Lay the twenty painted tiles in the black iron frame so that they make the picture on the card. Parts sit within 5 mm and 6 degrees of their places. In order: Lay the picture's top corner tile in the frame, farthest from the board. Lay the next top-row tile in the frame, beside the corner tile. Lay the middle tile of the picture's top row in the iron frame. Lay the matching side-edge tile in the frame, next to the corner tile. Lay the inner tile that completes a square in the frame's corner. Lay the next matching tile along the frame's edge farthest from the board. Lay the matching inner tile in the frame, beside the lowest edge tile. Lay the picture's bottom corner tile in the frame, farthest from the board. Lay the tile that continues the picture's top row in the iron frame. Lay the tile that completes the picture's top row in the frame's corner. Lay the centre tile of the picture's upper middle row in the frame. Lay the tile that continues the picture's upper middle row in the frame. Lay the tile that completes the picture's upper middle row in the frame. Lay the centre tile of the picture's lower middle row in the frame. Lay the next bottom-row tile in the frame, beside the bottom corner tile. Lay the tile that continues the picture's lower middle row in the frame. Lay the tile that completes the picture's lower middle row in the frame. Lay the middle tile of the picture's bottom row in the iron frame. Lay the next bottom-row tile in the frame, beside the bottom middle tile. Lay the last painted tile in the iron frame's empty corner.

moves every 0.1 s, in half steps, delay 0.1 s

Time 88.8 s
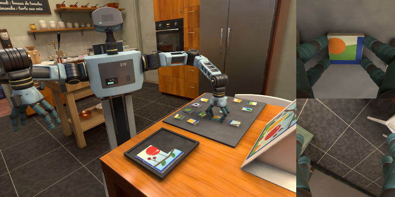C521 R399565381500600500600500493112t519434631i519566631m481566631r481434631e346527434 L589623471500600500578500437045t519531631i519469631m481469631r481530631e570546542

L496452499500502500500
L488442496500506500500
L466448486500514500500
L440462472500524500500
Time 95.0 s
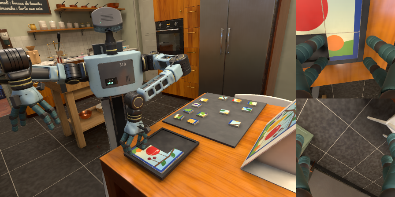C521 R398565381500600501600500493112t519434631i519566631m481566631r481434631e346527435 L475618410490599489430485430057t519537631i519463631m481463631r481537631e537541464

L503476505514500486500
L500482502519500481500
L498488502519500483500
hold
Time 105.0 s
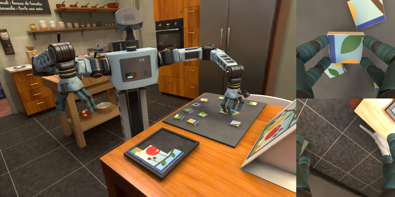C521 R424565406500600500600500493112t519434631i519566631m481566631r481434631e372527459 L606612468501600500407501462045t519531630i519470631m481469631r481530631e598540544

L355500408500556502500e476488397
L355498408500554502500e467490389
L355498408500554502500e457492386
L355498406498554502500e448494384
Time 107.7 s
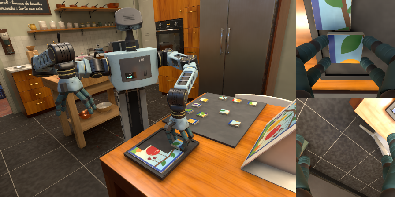C521 R424565406500600501600500493112t519434631i519566631m481566631r481434631e371527460 L525619414500600500428500570045t519531630i519470631m481469631r481530631e553546484

L500516502t500495499i500509498m500510498r500491498
L500506502498500498500t500498500i500503500m500503500r500497500
L500498502495500495500t500501500i500499500m500499500r500501500
L499492504486500486500t500503500i500497500m500497500r500503500
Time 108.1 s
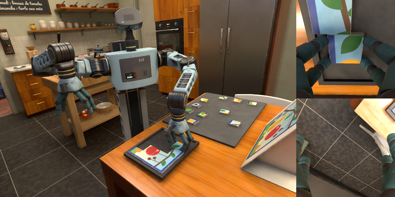C521 R424565406500600500600500493112t519434631i519566631m481566631r481434631e371527460 L525622414500600499428501570046t519531631i519469631m481469631r481531631e552548484

L499490504481500481500t500504500i500497500m500496500r500504500
L507490495482500483500i500497500m500497500
L515492484
L522496479495500495500
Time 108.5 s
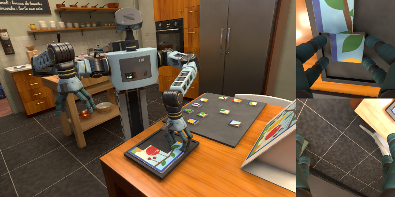C521 R424565406500600501600500493112t519434631i519566631m481566631r481434631e372527460 L525620414509599491429513569053t519535631i519466631m481465631r481535631e554545485

L520498479
hold
L507498495
hold
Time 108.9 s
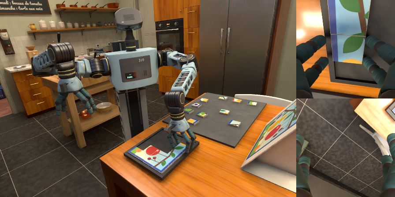C521 R424565406500600501600500493112t519434631i519566631m481566631r481434631e372527460 L528620410511599490429515569054t519535631i519465631m481465631r481535631e552546484

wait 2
L502500502
hold
L504500503
hold
L506500503r500499500
hold
Lt500499501
hold
Lr500498500
L502500502t500498500
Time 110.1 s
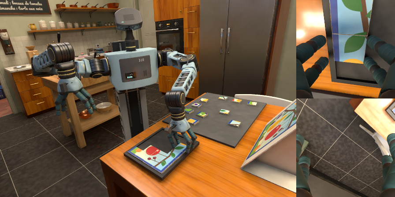C521 R424565406500600500600500493112t519434631i519566631m481566631r481434631e372527460 L529620410511599489429515569055t519536632i519465631m481465631r481536631e552546484

L501492504t500500499i500497500m500497500r500500501
L499478508r500501500
L500464512t500501500
L499456516
L506458527502502500500e524466512
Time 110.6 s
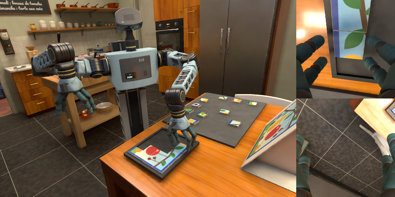C521 R424565406500600501600500493112t519434631i519566631m481566631r481434631e372527460 L529617411511599489429515569058t519537631i519463631m481463631r481537631e554544485

L517470547
L533482574504502503500
L549492601505502505500
L558496621507504507500
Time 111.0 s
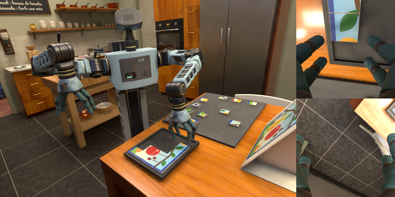C521 R423565406500600501600500493112t519434631i519566631m481566631r481434631e371527460 L531613418510599490430515570059t519537631i519462631m481462631r481537631e560539488

L562498633509504507500
L563500638509504507500
L563500640509504507500
L563500640509504507500
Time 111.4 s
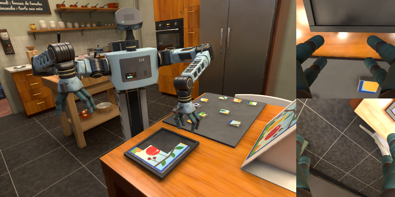C521 R424565406500600501600500493112t519434631i519566631m481566631r481434631e371527460 L541612438507599492431510572059t519537631i519462631m481462631r481537631e577535501

L563502640511504506500
L558506629511504506500
L551512613511506506500e546506594
L538516589509504506500
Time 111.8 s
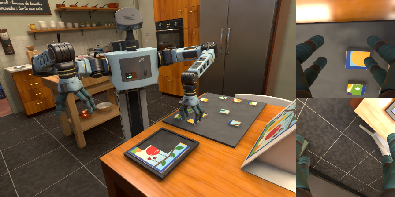C521 R424565406500600501600500493112t519434631i519566631m481566631r481434631e371527460 L550613459503600496433505574059t519537631i519462631m481462631r481537631e590534519

L526514563507504505500
L516510539
L509506522
L504502511
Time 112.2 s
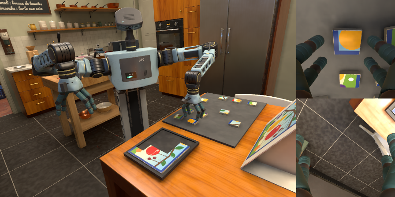C521 R424565406500600501600500493112t519434631i519566631m481566631r481434631e372527460 L554615469500600499434501575059t519537631i519462631m481462631r481537631e595536530

hold
hold
hold
L500518502
L500538502i500501500m500501500r500499500
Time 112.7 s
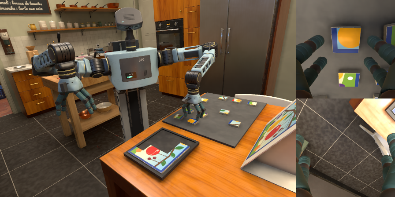C521 R424565406500600500600500493112t519434631i519566631m481566631r481434631e372527460 L555615470500600500434500575059t519537631i519462631m481462631r481537631e595536531

L500546502t500496500i500506500m500506500r500494500
L500540502t500495500i500505500m500505500r500495500
L500526502500500502500t500495500i500505500m500505500r500495500
L500514502t500495500i500505500m500505500r500495500
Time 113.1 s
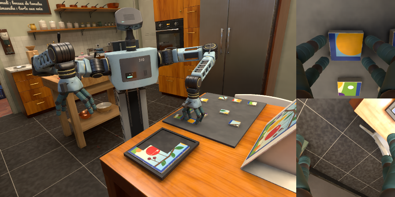C521 R424565406500600500600500493112t519434631i519566631m481566631r481434631e372527460 L555622470500600500434500575051t519534631i519466631m481466631r481533631e595538529

Li500505500m500505500r500495500
L500502502500500500500t500494499i500510499m500510499r500490499
Lt500492498i500514497m500514497r500486497
Lt500492498
Li500512497m500512497
Lt500493499i500511498m500511498r500488498
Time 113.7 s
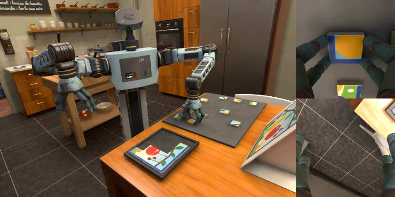C521 R424565406500600500600500493112t519434631i519566631m481566631r481434631e372527460 L554623470500600500434500575045t519531631i519470631m481470631r481530631e595539528

L500498502m500512498
L500486502i500512498
L502470502r500487497
L500452500
L495444493
L486450471
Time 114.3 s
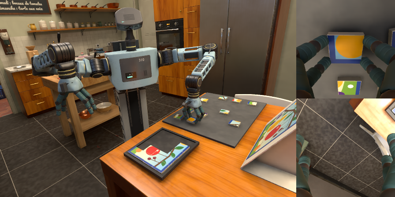C521 R424565406500600501600500493112t519434631i519566631m481566631r481434631e372527460 L555619470500600500434500575045t519531631i519470631m481469631r481530631e595538530

L476464448500498500500
L463478417500496500500e463480415
L452490395500494500500
L444494380
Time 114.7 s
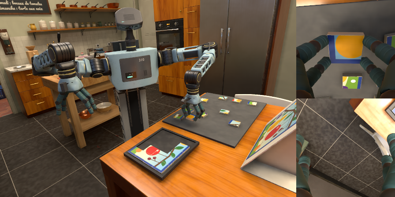C521 R424565406500600500600500493112t519434631i519566631m481566631r481434631e372527460 L552613463500600500434500575045t519531631i519469631m481469631r481530631e593535524

L439496373498494500500
L438500371498494500500
L439502373
L445508388498494500500
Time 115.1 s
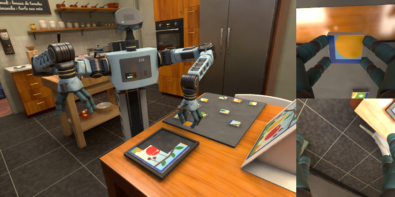C521 R424565406500600500600500493112t519434631i519566631m481566631r481434631e372527460 L543612443500600501431499573045t519530631i519469631m481469631r481530631e582535505

L454512406
L466514432496496499500
L479512456
L488508476496498501500
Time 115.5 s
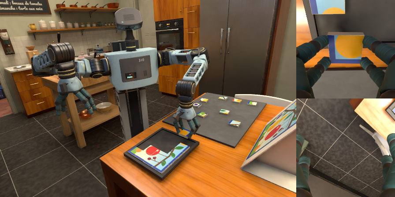C521 R424565406500600500600500493112t519434631i519566631m481566631r481434631e371527460 L535614427500600502429499571045t519530631i519469631m481469631r481530631e568539493

hold
L500500498
hold
hold
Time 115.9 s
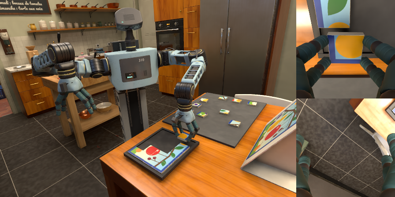C521 R424565406500600500600500493112t519434631i519566631m481566631r481434631e371527460 L534615423500600500429499570045t519530631i519469631m481469631r481530631e565540491

L502510502498498498500
L502522502
L500526502
L500524502
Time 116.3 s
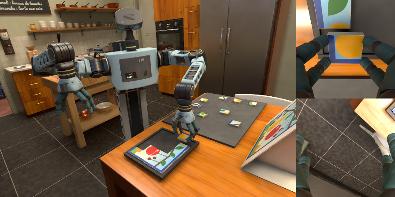C521 R424565406500600501600500493112t519434631i519566631m481566631r481434631e371527460 L534617423500600500428500570045t519530631i519469631m481469631r481530631e565541491

L498522500
L500520500500498500500
L500516502
Lt500495499i500510498m500510498r500491498
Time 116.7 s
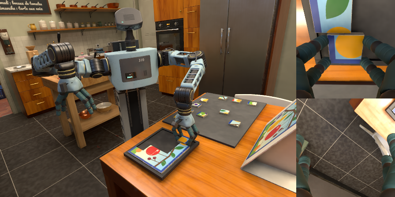C521 R424565406500600501600500493112t519434631i519566631m481566631r481434631e371527460 L534621423501600500428501569045t519530631i519469631m481469631r481530631e564543490

L499504504498500498500t500498500i500503500m500503500r500497500
L500498502495500495500t500501500i500499500m500499500r500501500
L499494504486500488500t500503500i500497500m500497500r500503500
L499490504479502480500t500504500i500496500m500496500r500504500
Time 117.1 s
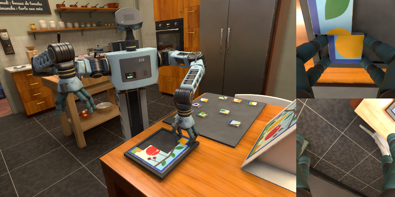C521 R424565406500600500600500493112t519434631i519566631m481566631r481434631e371527460 L533622423502600499428502569047t519531631i519468631m481468631r481531631e564543490

L507490493482502483500
L517492482
L522496477495500495500t500501500
L520498479r500501500
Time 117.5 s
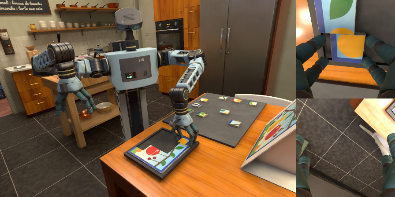C521 R424565406500600501600500493112t519434631i519566631m481566631r481434631e371527460 L534621422510599490429514569054t519535631i519465631m481465631r481535631e565541490

L512498488
hold
L504498501
hold
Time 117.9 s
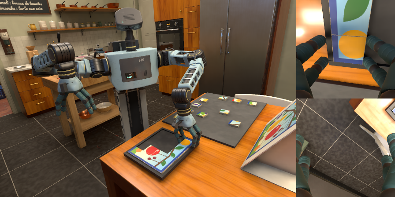C521 R424565406500600501600500493112t519434631i519566631m481566631r481434631e371527460 L537620419511599490429515569055t519536631i519465631m481465631r481536631e564541490

hold
hold
L499484506t500502500i500498500m500498500r500501500
L498470510
L500458512i500498500m500498500r500501500
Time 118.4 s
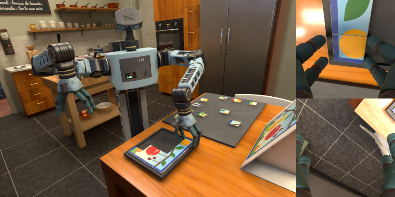C521 R424565406500600501600500493112t519434631i519566631m481566631r481434631e372527460 L537619419511599489429515569057t519537631i519464631m481464631r481537631e564541490

L505456517
L525464532502498502500e531472523
L548476552
L577488577503496505500
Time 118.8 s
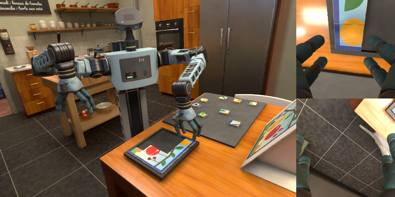C521 R424565406500600501600500493112t519434631i519566631m481566631r481434631e371527460 L538613422511599489429515568059t519538631i519463631m481463631r481537631e567537492

L600496599505496505500
L614498611505494505500
L621500619505494505500
L623500621507494505500
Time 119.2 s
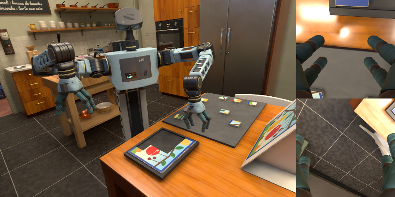C521 R424565406500600501600500493112t519434631i519566631m481566631r481434631e371527460 L554612437509599491427513567059t519538631i519463631m481463631r481537631e580534504

L622500623507494507500e572502633
L622500623507494505500
L620500622507494505500
L620500622507494505500
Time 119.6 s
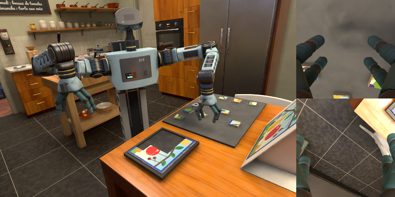C521 R424565406500600501600500493112t519434631i519566631m481566631r481434631e371527460 L573612455506600493424509565059t519538631i519463631m481463631r481537631e593534525

L622502623507492505500
L622502623507492505500
L621504620507494505500
L606510608507494505500
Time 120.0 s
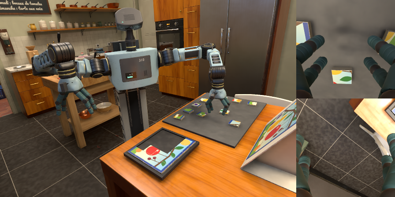C521 R424565406500600501600500493112t519434631i519566631m481566631r481434631e372527460 L592612474503600496422505562059t519538631i519463631m481463631r481537631e598538548

L589516591507494505500
L566516567
L545512546
L526508526
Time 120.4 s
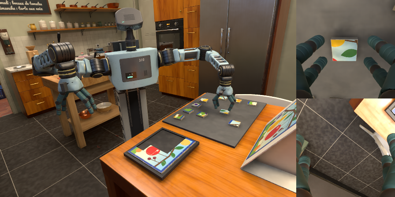C521 R424565406500600500600500493112t519434631i519566631m481566631r481434631e372527459 L605614488500600499420500560059t519538631i519463631m481463631r481537631e597543562

L512502514502498498500
hold
hold
hold
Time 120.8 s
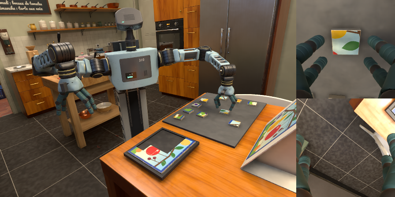C521 R424565406500600500600500493112t519434631i519566631m481566631r481434631e372527459 L608615490500600500420500559059t519538631i519463631m481463631r481537631e596544565

L500500502500500500500
L500502502
L500520502
L498538502t500496500i500503500m500503500r500497500
L498544500i500506500m500506500r500494500
L498538502t500496500i500505500m500505500r500495500
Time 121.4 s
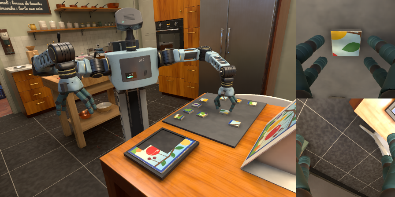C521 R424565406500600500600500493112t519434631i519566631m481566631r481434631e372527459 L608617490500600500420500559058t519537631i519463631m481463631r481537631e596544564

L498524502t500495500i500505500m500505500r500495500
L498514502t500495500i500504500m500504500r500496500
L500506502t500497499i500505499m500505499r500495499
Lt500495499i500510498m500510498r500490498
